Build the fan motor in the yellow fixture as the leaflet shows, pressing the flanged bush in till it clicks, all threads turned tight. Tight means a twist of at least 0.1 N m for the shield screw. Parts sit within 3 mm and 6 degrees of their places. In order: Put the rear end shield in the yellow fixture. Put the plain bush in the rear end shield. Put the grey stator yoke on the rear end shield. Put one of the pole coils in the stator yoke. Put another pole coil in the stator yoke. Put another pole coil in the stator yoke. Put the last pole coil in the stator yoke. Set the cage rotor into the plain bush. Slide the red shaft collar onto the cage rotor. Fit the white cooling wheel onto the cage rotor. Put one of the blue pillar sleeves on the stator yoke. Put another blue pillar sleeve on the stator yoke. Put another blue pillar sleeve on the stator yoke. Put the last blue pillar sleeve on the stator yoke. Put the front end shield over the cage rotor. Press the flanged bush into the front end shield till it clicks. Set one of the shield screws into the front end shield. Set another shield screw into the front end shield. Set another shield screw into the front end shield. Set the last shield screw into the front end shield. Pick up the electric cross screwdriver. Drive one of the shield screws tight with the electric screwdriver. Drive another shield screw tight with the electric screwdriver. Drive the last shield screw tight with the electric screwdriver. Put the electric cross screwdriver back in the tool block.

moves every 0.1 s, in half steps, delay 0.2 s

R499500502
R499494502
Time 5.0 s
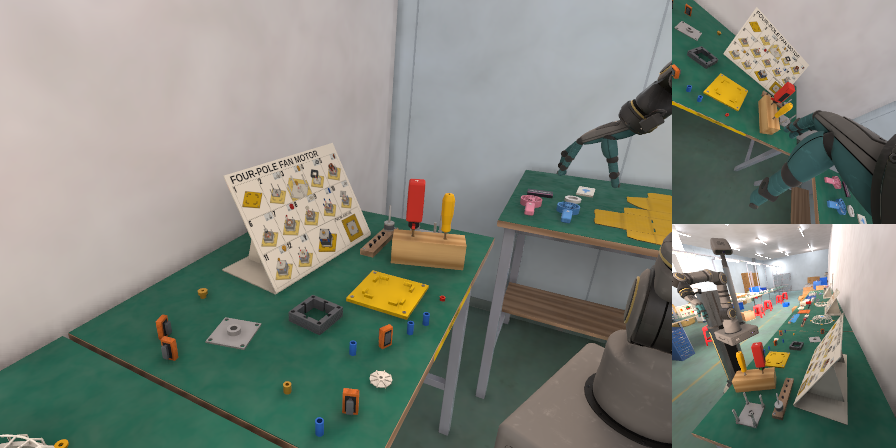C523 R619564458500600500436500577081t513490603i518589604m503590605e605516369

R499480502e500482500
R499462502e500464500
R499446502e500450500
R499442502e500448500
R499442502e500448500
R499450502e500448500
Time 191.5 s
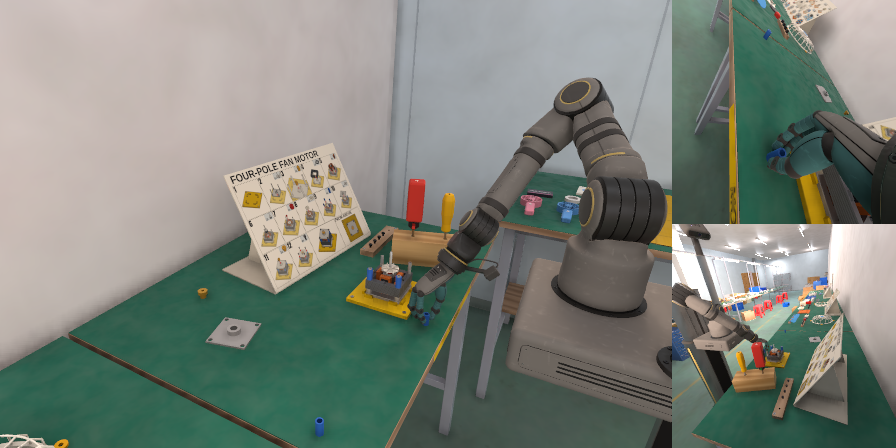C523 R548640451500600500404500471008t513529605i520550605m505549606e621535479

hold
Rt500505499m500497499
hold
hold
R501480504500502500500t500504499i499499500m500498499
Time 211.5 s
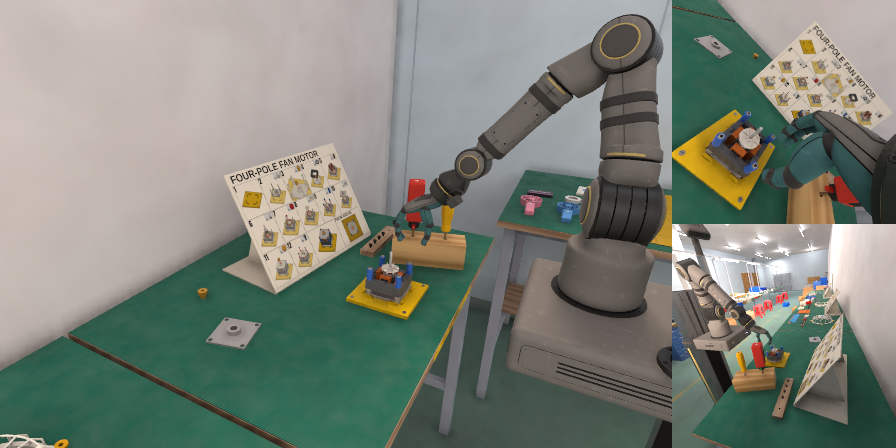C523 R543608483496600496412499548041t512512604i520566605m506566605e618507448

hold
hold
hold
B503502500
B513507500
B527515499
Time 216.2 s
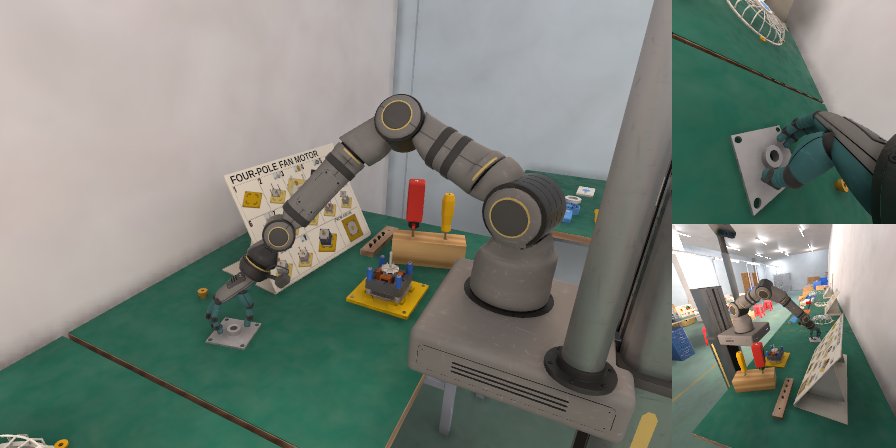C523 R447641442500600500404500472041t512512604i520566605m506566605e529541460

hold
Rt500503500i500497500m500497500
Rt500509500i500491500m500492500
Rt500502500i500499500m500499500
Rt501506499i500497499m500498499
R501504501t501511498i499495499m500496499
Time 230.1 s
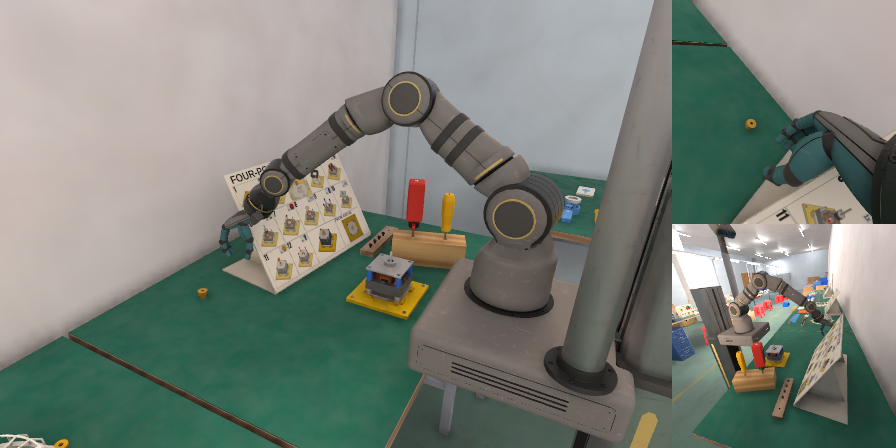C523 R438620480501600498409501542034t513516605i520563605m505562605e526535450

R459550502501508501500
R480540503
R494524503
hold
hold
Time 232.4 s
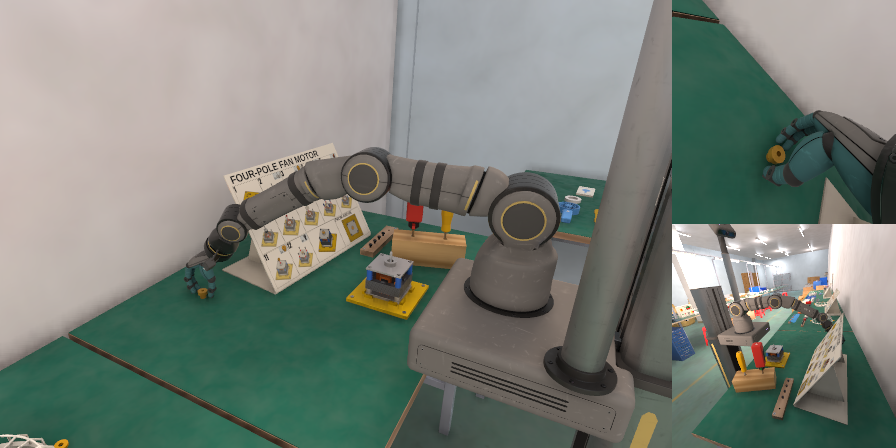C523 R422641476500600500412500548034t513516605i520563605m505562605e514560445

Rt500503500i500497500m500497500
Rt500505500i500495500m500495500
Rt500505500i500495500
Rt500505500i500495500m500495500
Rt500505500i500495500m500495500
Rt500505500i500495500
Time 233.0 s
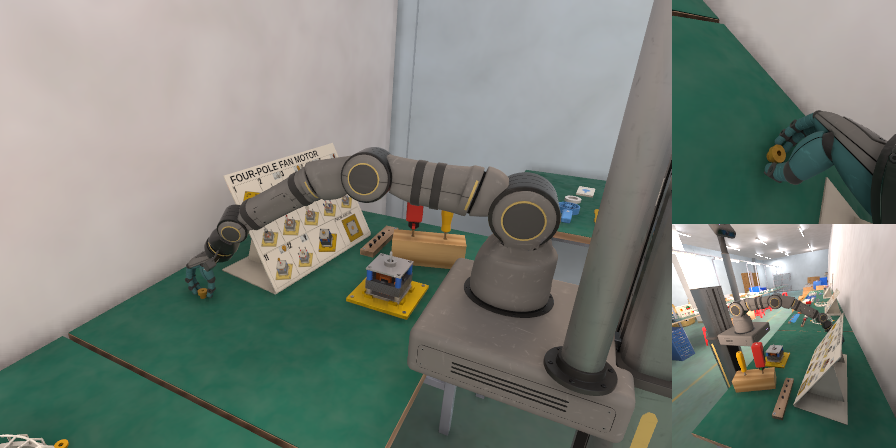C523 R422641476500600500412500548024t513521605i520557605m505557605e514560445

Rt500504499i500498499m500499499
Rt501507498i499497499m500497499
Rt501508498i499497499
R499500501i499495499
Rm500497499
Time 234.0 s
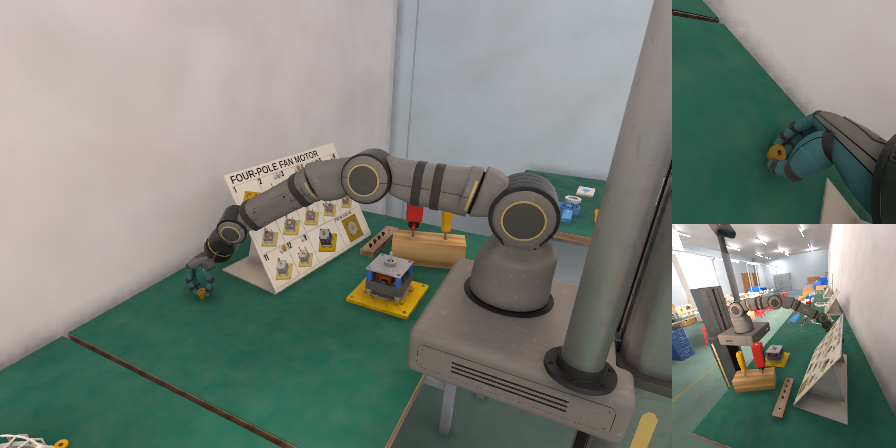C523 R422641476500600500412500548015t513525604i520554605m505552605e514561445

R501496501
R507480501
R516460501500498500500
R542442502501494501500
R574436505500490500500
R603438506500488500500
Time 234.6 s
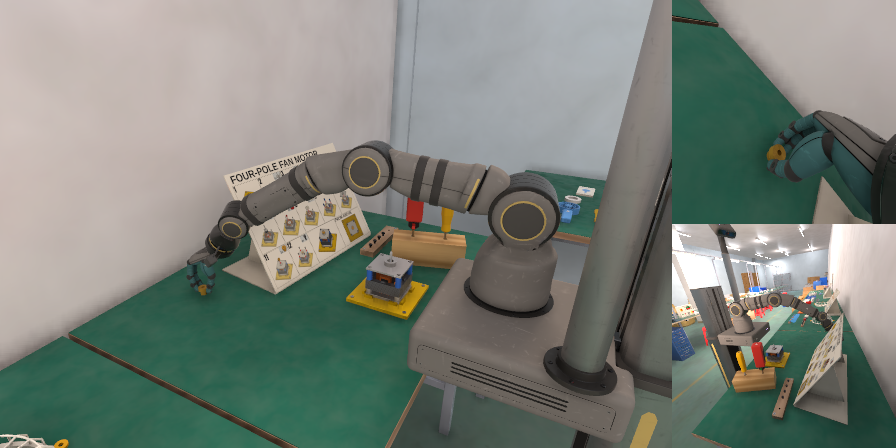C523 R425636476500600500412500547015t513525604i520554605m505553605e516553445

R620444506499486499500t501506499i499496499m500498499
R629452506499484499500t501507498m500497499
R632456506499482499500i499495499
R633460504499480499500t501507498
R633460504500478497500
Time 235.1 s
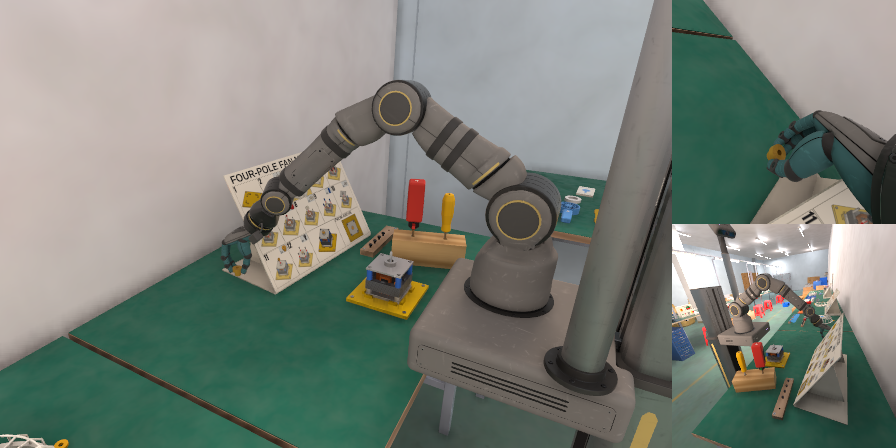C523 R449624477499600500407499537015t513526604i520554605m505552605e531527449

R632460506500478497500
R632460506499478499500
R632462506499478499500
R632462506499478499500
R630462507499478499500e670504535
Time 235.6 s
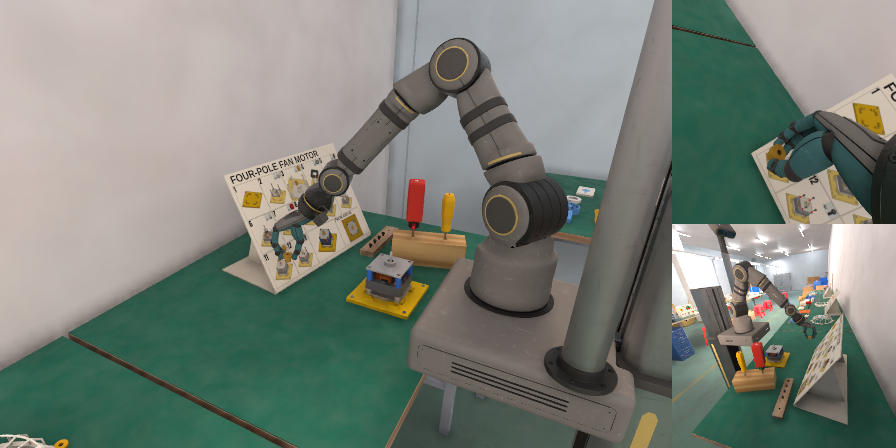C523 R478616478500600500403500522015t513526604i520554605m505552605e558515458

R629460508499480499500
R630458510499480499500
R630458510499480499500
R629462508500482500500
R626468508499484501500
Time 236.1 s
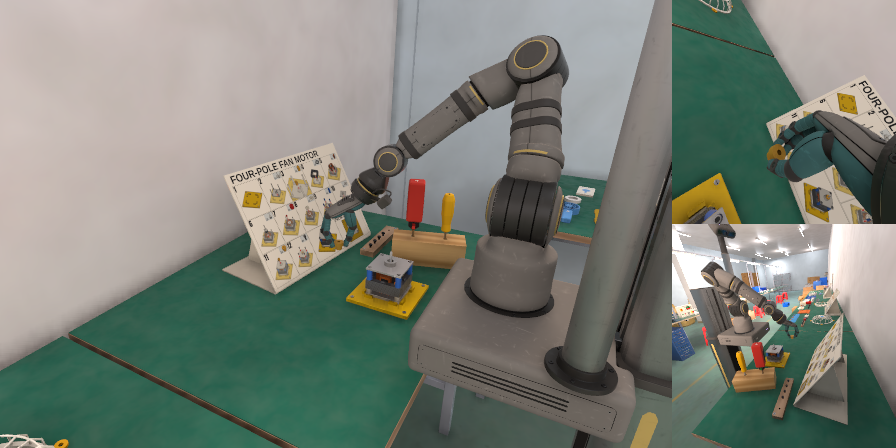C523 R507608479501600500400501507015t513526604i520554605m505552605e595518461

R613482507499488501500
R596496507499490499500
R561514506
R531526505499496499500
R510522504t501505499
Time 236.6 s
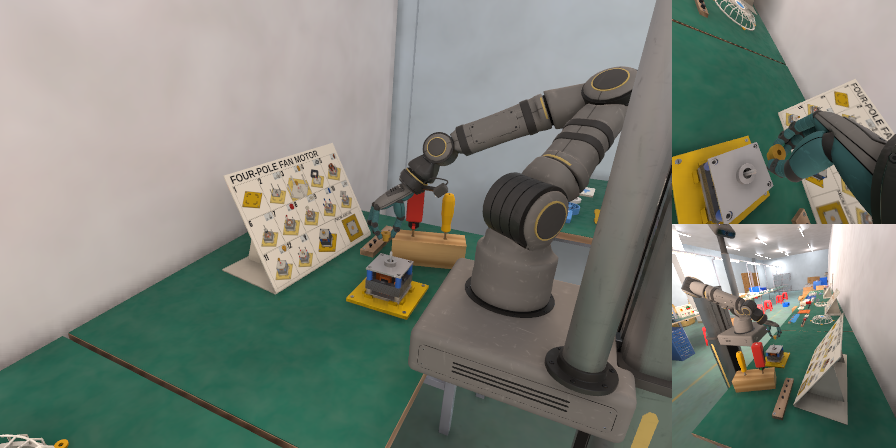C523 R530605480501600500400501498015t513526604i520554605m505552605e620529451

Rt501504499i500496499m500498499
R499502501
hold
Rt500505499
hold
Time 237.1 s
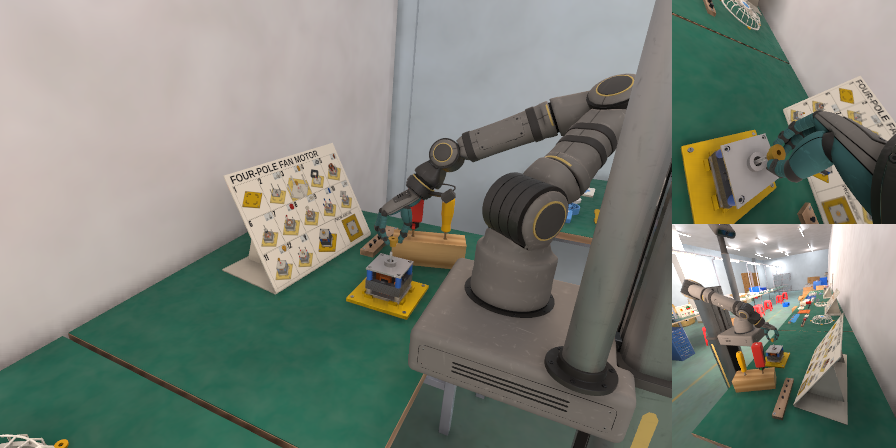C523 R531608480501600500400501498015t513525604i520553605m505552604e621530451

hold
hold
R497500500
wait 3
R497506503
R497514503
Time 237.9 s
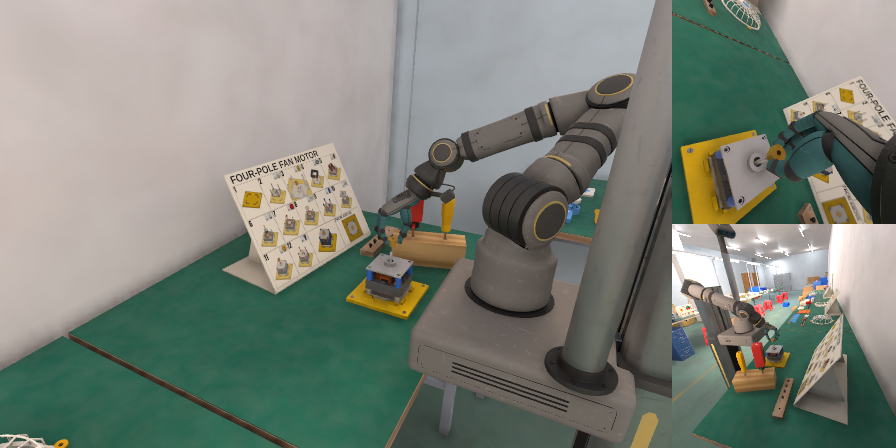C523 R531608480501600500400501498015t513525604i520553605m505552604e621530451

R496518504499500499500
R496518501497500500500
R496514501
R497510500
R499508501
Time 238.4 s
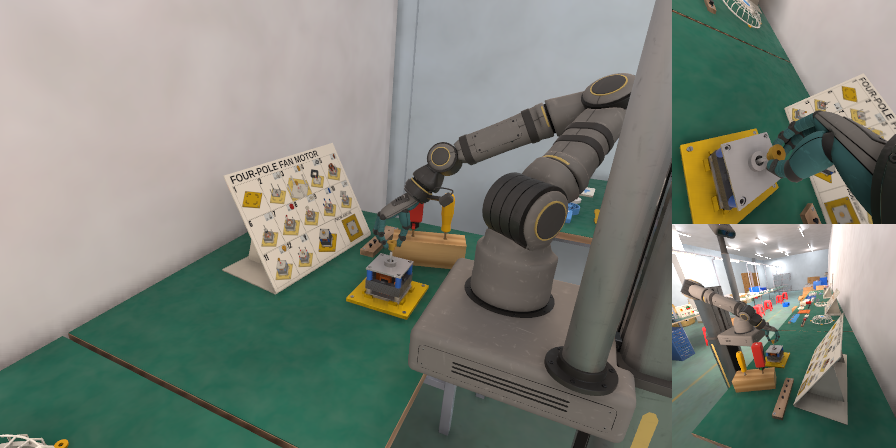C523 R531611480501600499400501498015t513525604i520553605m505552604e620530454

R499506501
R499506501
R499506501
hold
hold
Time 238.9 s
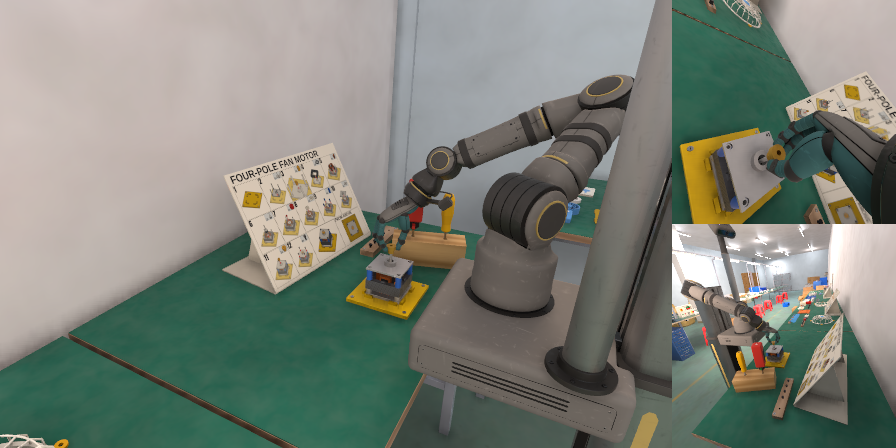C523 R531613480501600498400500498015t513525604i520553605m505552604e619531455

hold
R499508499
R499516499
R497522500
R499522501
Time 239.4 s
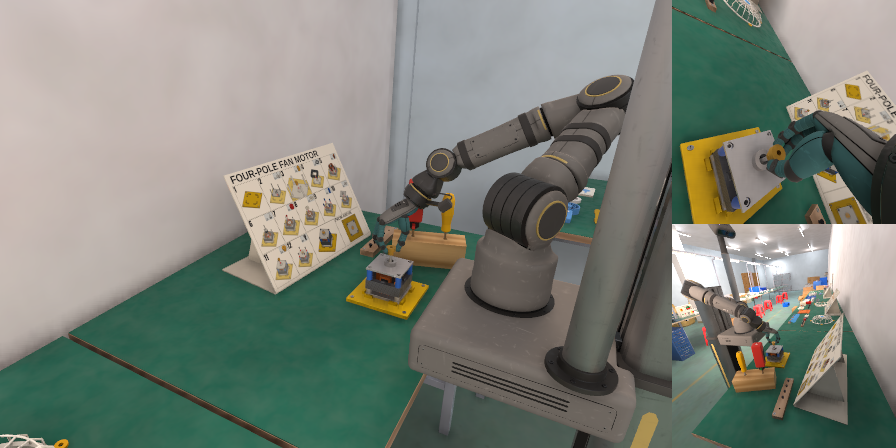C523 R531615480501600498400501498015t513525604i520553605m505552604e619531455

R499520501
R499518501
R497514500
R499510501
hold
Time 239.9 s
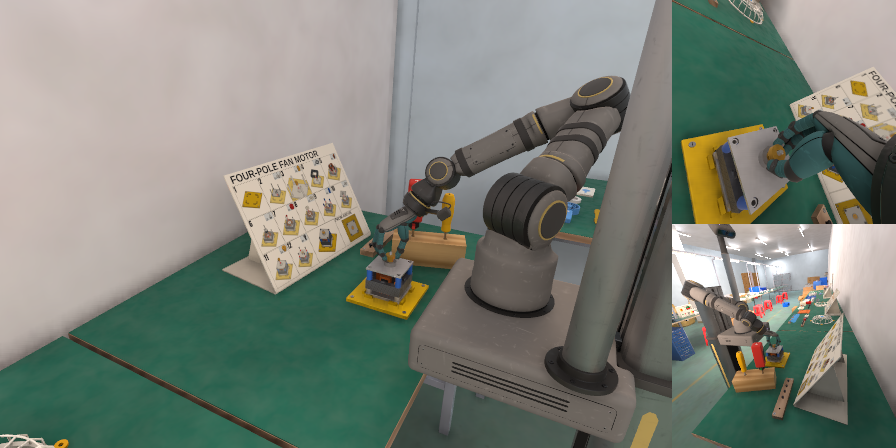C523 R531619480501600498400501498015t513525604i520553605m505552604e618532458

R500504500t501504499i499498499
Rt500501500i500499500m500499500
Rt500499500i500501500m500501500
Rt500499500i500502500m500502500
Rt500498500i500503500m500503501
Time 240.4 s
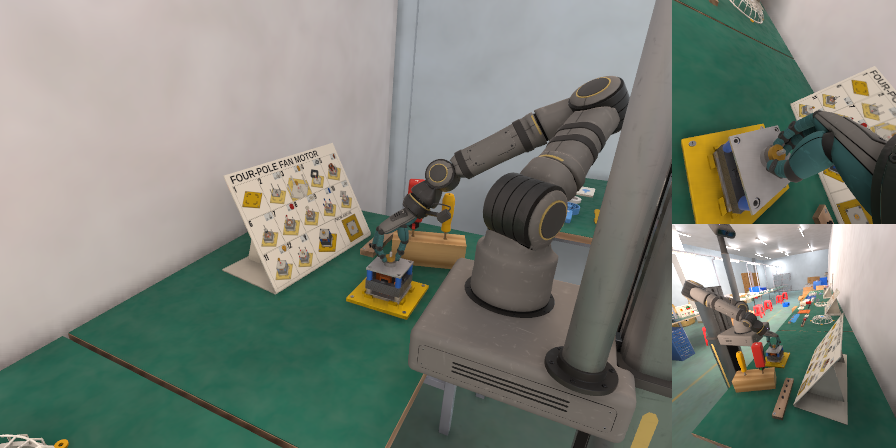C523 R531620480500600499400500498016t513524605i520553605m505551604e617532458

Rt500498500i500503500m500504501
Rt500495500i500505500m500507501
Rt500496500m500509502
Rt500498500m500510503
Rm500506502
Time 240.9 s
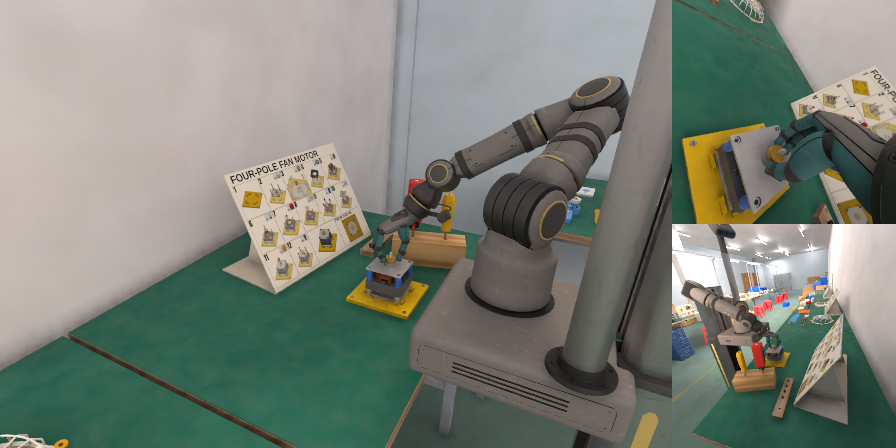C523 R531620480500600498400500498025t513519605i520559605m505556604e617532458

Rm500501500
Rm500498500
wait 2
R497488500503500500500
R497478497
R497474497
R499480499
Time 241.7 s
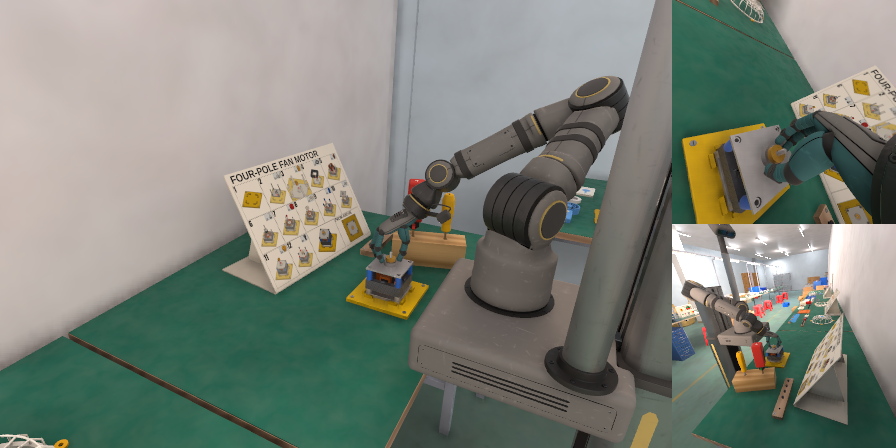C523 R531619480501600499400501498028t513519605i520560605m505560606e617531457

R499488501
hold
hold
Rt500503500i500498500m500496500
Rt500509500i500492500m500494500
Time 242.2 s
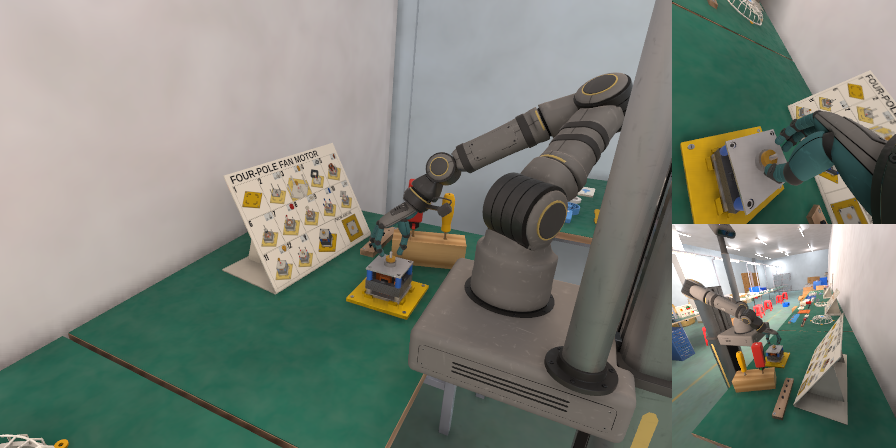C523 R530616480501600500400501498028t513519605i520560605m505560606e618530456

Rt500505500i500490500
Rt500505500i500495500m500494500
Rt500505500i500496500m500494500
Rt500505499i499499500m500497499
Rt500502500i500498500m500498499
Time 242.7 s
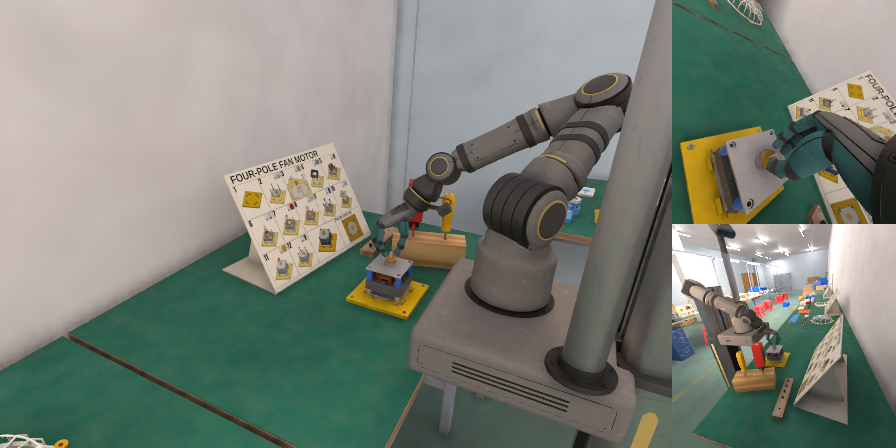C523 R530616480501600500400501498014t513526605i520551605m505553606e618530456

Rt500502499m500498499
Rt500505498i500497499m500496499
R499504501t500501500i500499500m501500500
R499510501t500504499i499498499m500499499
R499514501t501507498i499497499m500498499
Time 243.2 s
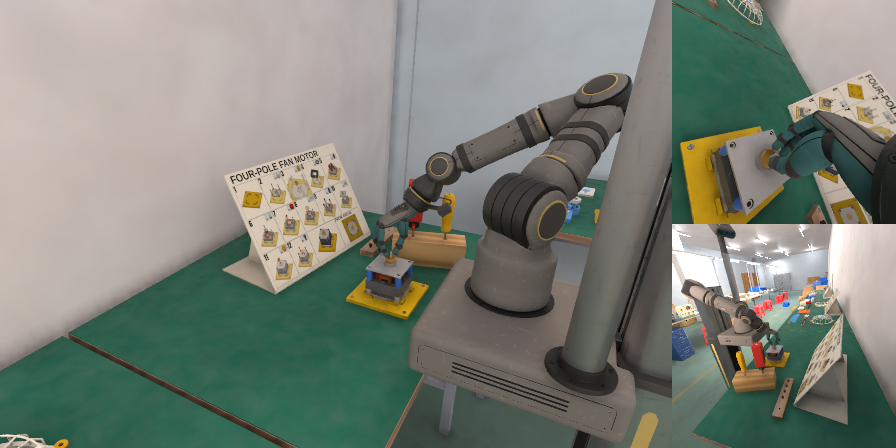C523 R530616480501600500400501498004t513531603i520548605m505548604e618530456

R500514500t500498501i500501501m500501501
R500514500
R499518499t500495502
R500522500i501503501
R500526500t500495502i501504501m500502501
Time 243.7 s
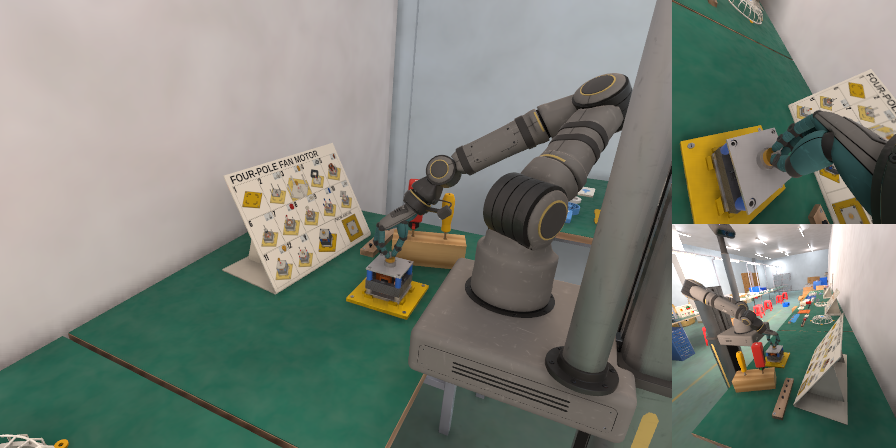C523 R530617480500600500400500498002t513532604i519547605m505548605e618530457

Rt500494502i501505501
Ri501505501m500502501
R497502503500500500500t500493502i501505502
Rt500492502i501505502m500502501
Ri501505502
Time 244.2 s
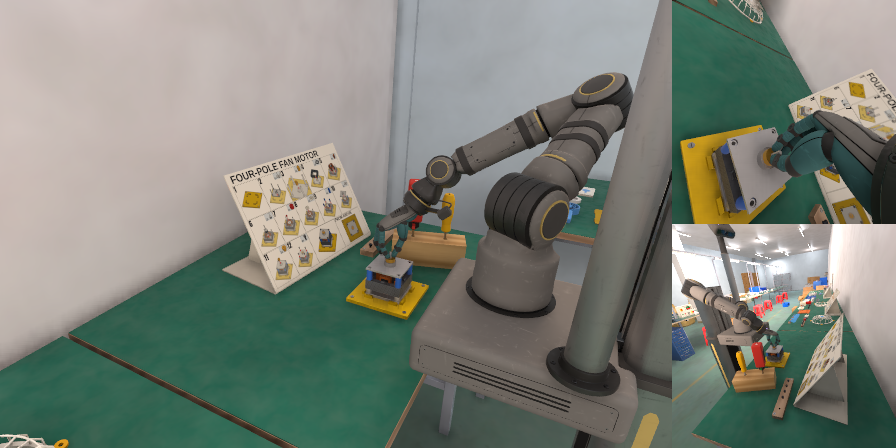C523 R531617480501600500400501498003t513533604i520547604m505548605e617530457

Rt499493501i500501500
Rt498494501i500498499m500499500
R500502500
R500500500
R504496499t498493502m500501500
R504494499t499494500i500506500m500507500
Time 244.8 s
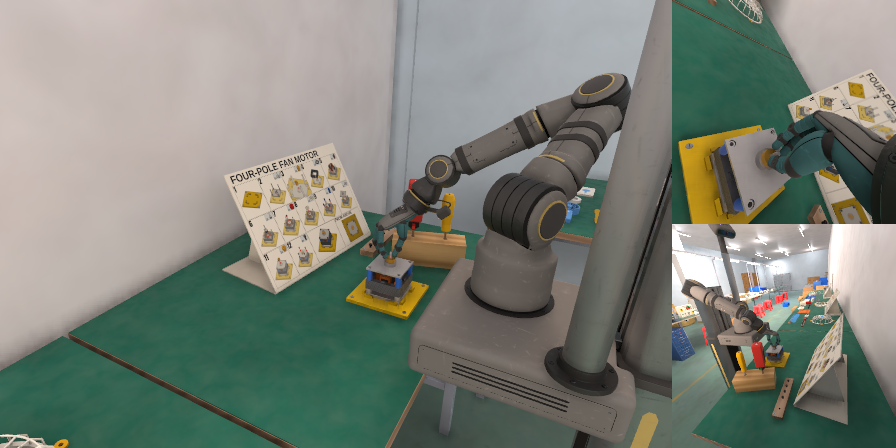C523 R530617480500600500400500498009t513528605i520550605m505549606e618530456

Rt500498499
hold
Rt501501499
hold
hold
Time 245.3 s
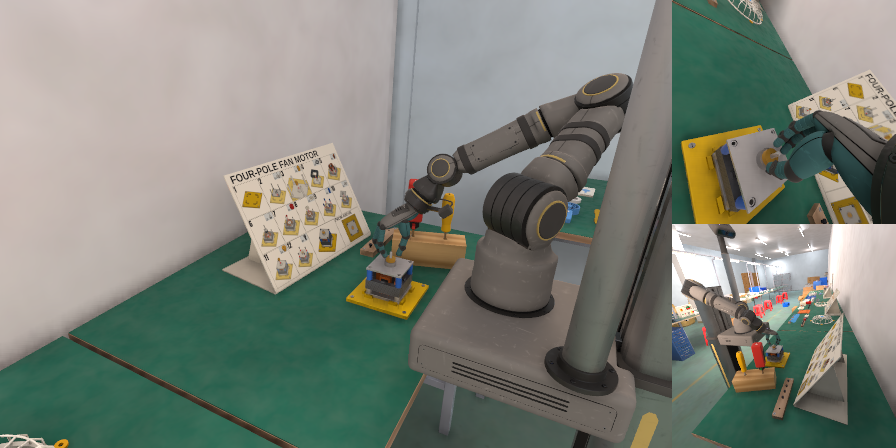C523 R531616480500600500400500498020t513523604i520556605m505556606e618530455

hold
R497490500
R497480500
R499474501
R499476501
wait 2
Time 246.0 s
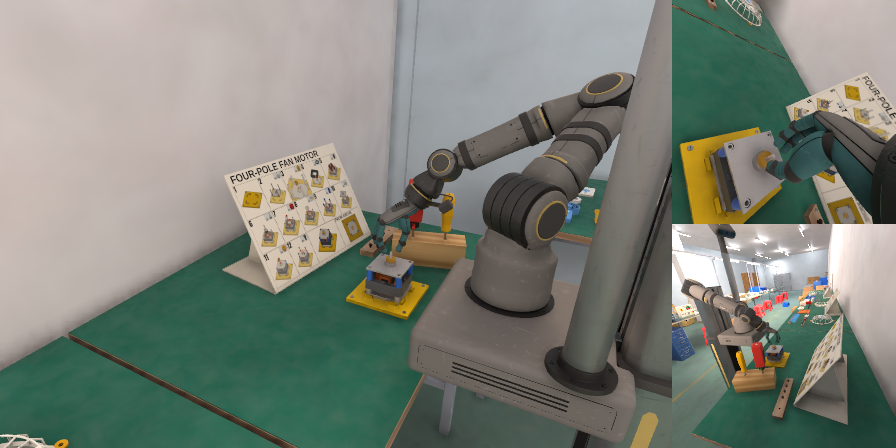C523 R531613480500600500400500498020t513523604i520556605m505556606e619530453

hold
R500500500
hold
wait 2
B496494500
B489484500
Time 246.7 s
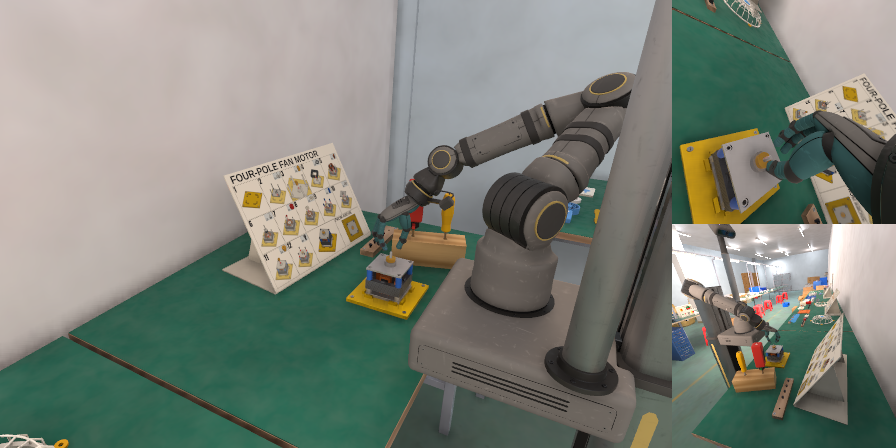C523 R531612480500600500400500498020t513523604i520556605m505556606e620530453

B481473500
B474464500
B469456500
B465450499
B463447499
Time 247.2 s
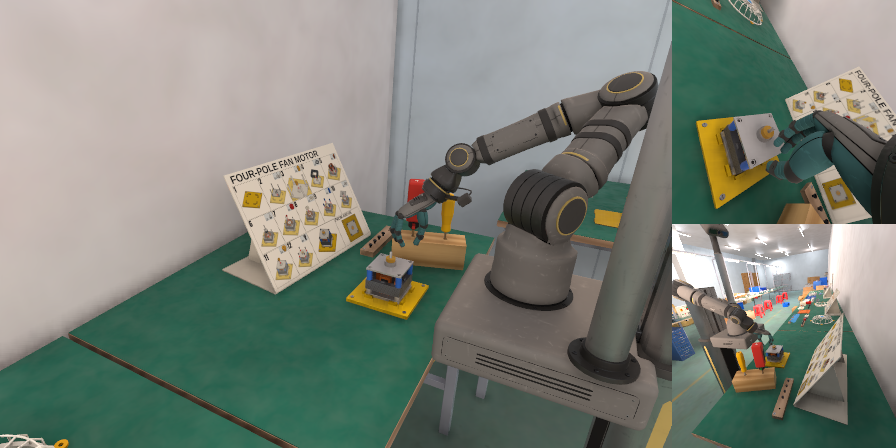C523 R547612487500600500400500498020t513523604i520556605m505556606e636530461

B463447500
B465450500
B468455500
B473462500
B480471500
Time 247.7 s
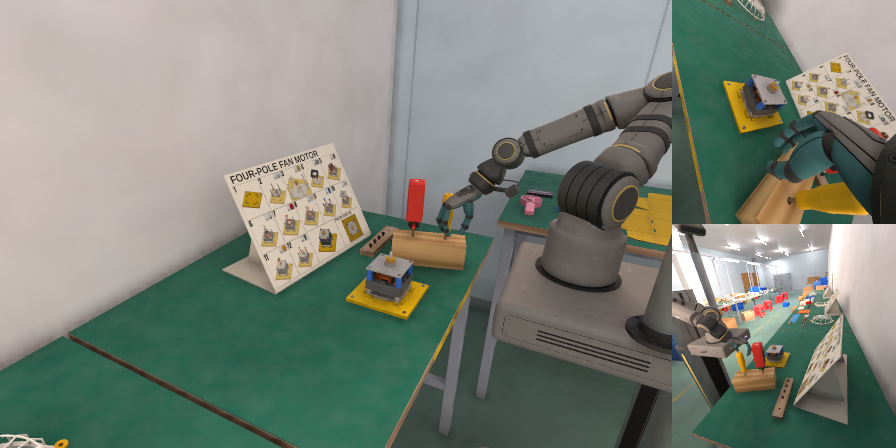C523 R576612502500600500400500498020t513523604i520556605m505556606e665530475

B488482500
hold
hold
hold
hold
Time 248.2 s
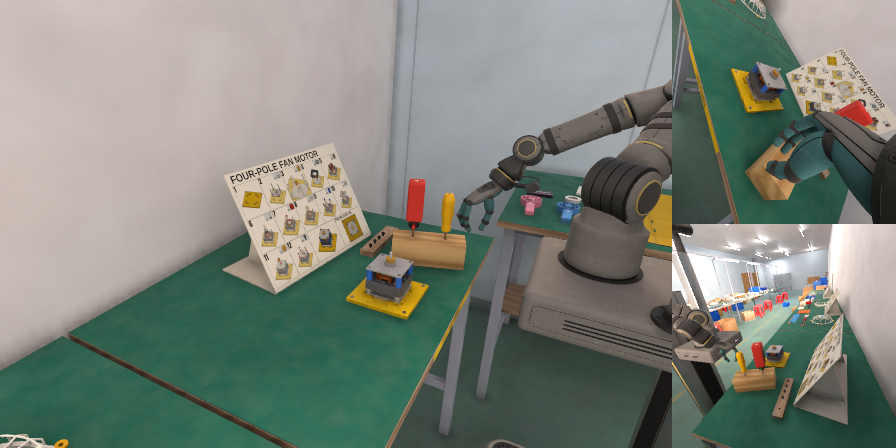C523 R585612506500600500400500498020t513523604i520556605m505556606e674530480

hold
hold
R497478503
R499454507
R499426524
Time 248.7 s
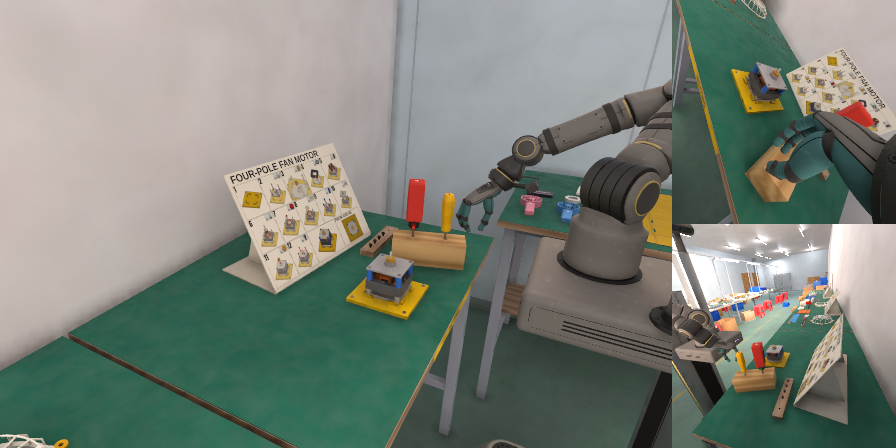C523 R585611506500600500400500498020t513523604i520556605m505556606e674530479

R498414545
R494420575
R494436600
R493460619
R490478627
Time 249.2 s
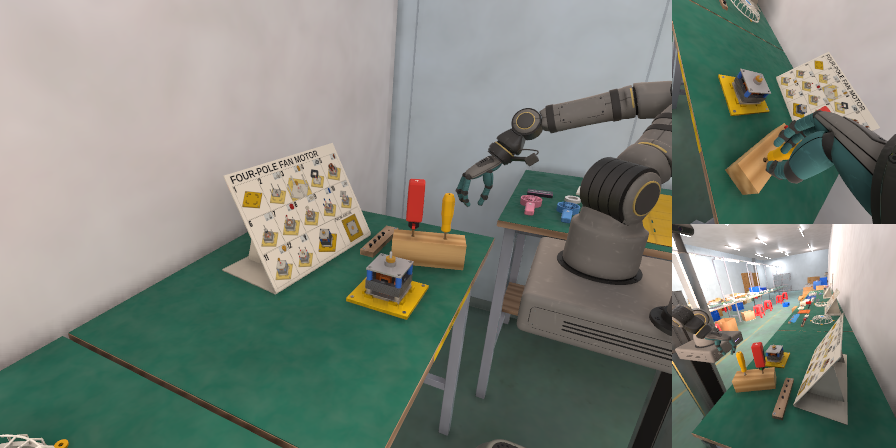C523 R585595518500600500400500498020t513523604i520556605m505556606e674530480

R478492629
R463498626
R441500615
R419502600
R398502576e399532569
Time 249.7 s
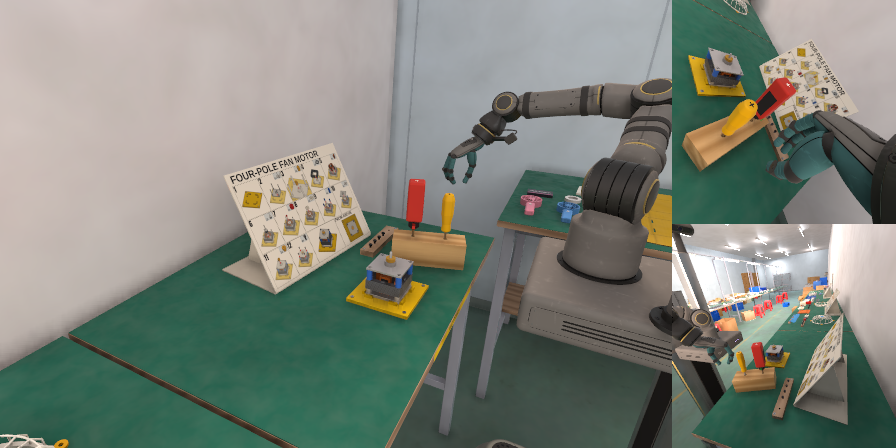C523 R579592545500600499400500498020t513523604i520556605m505556606e662537496

R382502555503500500500
R373510536
R372522526
R381548518
R397574514
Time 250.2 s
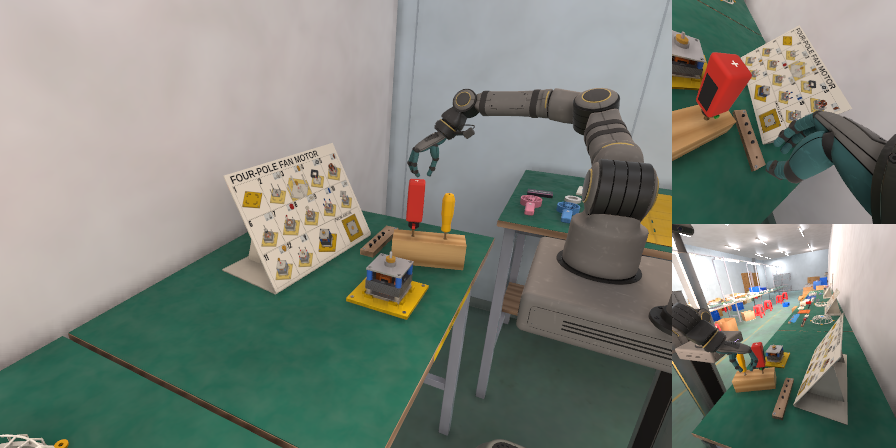C523 R555594557500600499400500497020t513523604i520556605m505556606e639543509

R421598510
R444612506
R465610505
R479602502
R489582500501500501500e489548506
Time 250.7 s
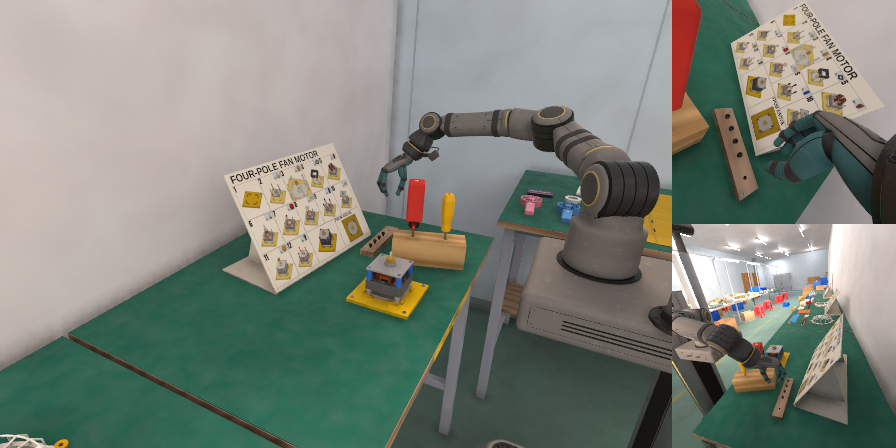C523 R539614560501600499400501498020t513523604i520556605m505556606e623555513

R494566500e493542504
R497540500
hold
hold
hold
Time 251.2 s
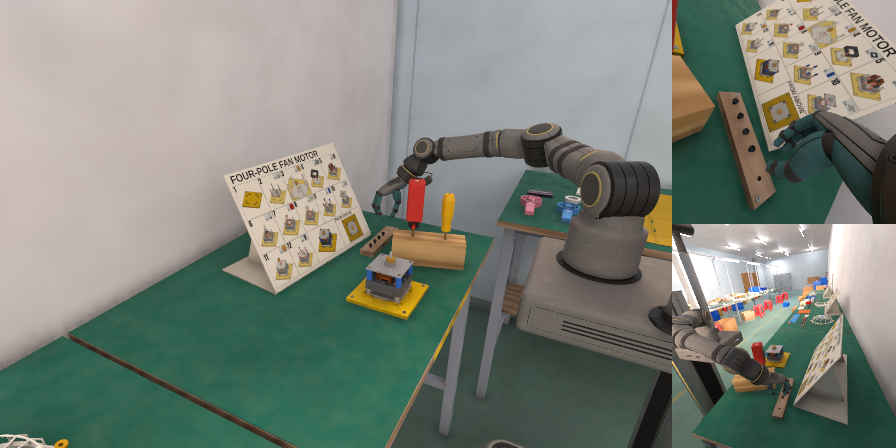C523 R537627560500600500400500497020t513523604i520556605m505556606e621563514

hold
hold
hold
R500498500
hold
R501498499
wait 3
R494512492
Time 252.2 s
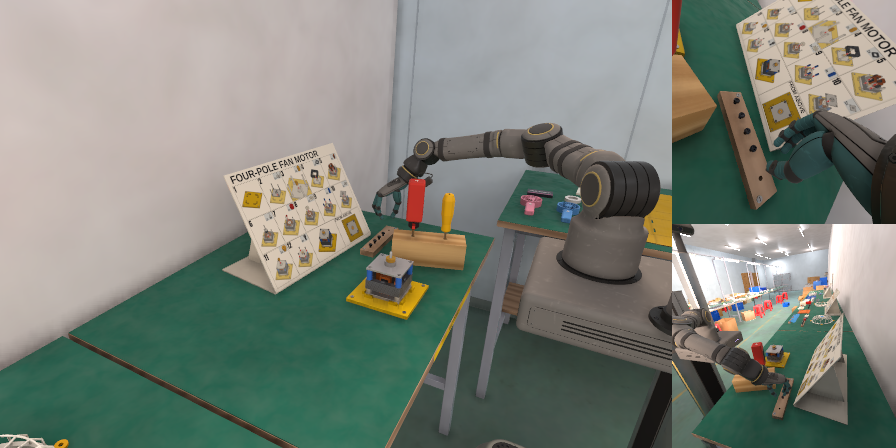C523 R537626560500600500400500498020t513523604i520556605m505556606e621562514

R488526480
R486542475
R487550473
R491550483
R496544490
R497528497
